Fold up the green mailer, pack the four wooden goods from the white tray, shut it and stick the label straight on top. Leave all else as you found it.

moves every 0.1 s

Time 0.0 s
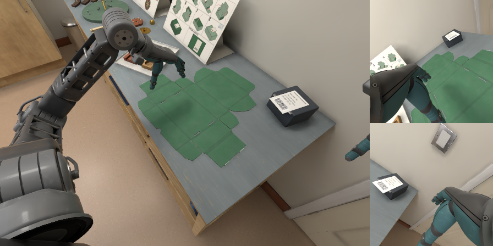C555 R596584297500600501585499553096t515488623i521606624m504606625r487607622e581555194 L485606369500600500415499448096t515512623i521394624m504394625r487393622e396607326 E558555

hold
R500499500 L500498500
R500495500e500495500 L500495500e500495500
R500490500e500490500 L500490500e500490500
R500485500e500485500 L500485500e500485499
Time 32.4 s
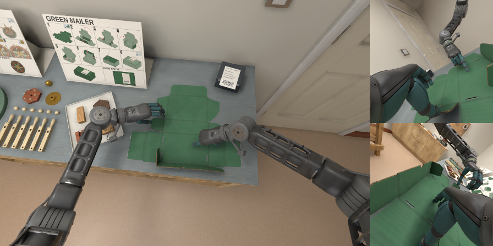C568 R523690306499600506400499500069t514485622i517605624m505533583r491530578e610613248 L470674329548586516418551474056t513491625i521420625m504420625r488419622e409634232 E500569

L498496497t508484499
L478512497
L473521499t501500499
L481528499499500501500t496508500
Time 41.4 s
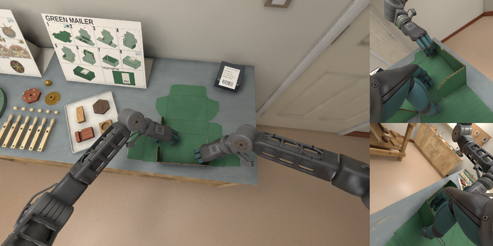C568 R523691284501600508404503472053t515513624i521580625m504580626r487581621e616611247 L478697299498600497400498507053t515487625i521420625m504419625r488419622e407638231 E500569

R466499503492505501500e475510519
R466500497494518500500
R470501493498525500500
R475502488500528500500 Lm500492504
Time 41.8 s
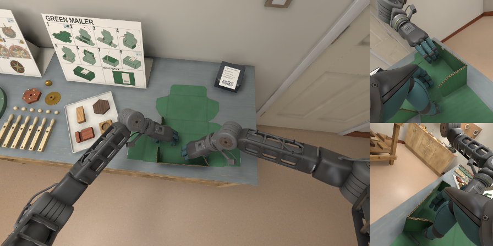C568 R510691283501600500400501491054t514512624i521580625m504580626r487581621e609614251 L478697299498600497400498507053t515487625i521420625m504419625r488419622e407638231 E500569

R480502486500527501500t500502500
R488501490500518501500
Lm499492503
Rt501502500
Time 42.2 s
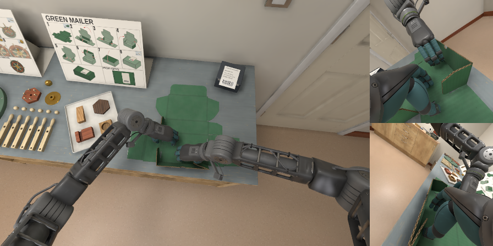C568 R504692280501600500401501516053t513513624i521580625m504580626r487581621e609619247 L478697299498600497400499507053t515487625i521420625m504419626r488419622e407638231 E500569

Rt502502500
hold
R501498499 Lm500493503
R502482502t502502500
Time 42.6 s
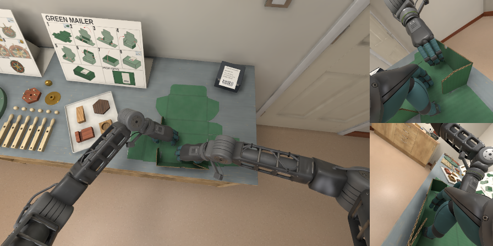C568 R504691280501600500401501516052t514514624i521580625m504580626r487581621e609619247 L478697299498600497400498507053t515487625i521420625m504419625r488419622e407638231 E500569

R504465507500501500500
R509459514501502503500t502501500 Lm500494503
R517464518502504507500t501500500
R529477525503507512500t500499500
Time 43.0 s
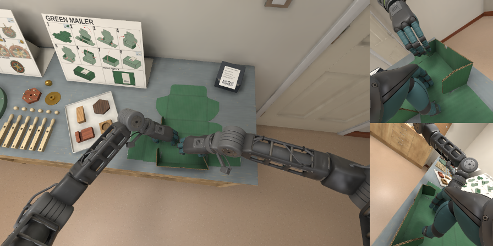C568 R508676285496600502402496519051t516515624i521580625m504580626r487581621e615612247 L478697299498600497400498507053t515487625i521420625m504418625r488419622e407638231 E500569

R539489531505509517500
R542497533506510519500 Lm499495504
R541498533506511519500t499499500e521492472
R539500533506510518500e510510467
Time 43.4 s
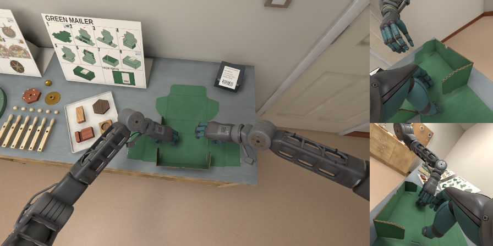C568 R523672299472595511410470530051t516514624i521580625m504580626r487581621e626606237 L478697299498600497400499507052t515487625i521420625m504419625r488419622e407638231 E500569

R539504533506510517500e500525464
R534515531504508513500
R527528529503505508500
R518535524
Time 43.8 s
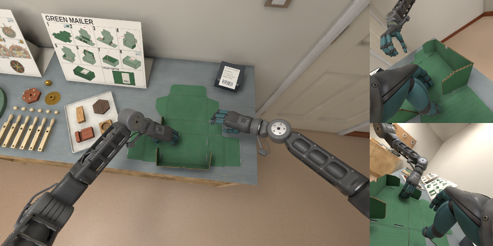C568 R536678314456588521421452538052t515514624i521580625m504580626r487581621e623617226 L478697299498600497400499507052t515487625i521420625m504420625r488419622e407638232 E500569

R511537517
R506531510500500500500 Lm500494503
R502525504
R500516500
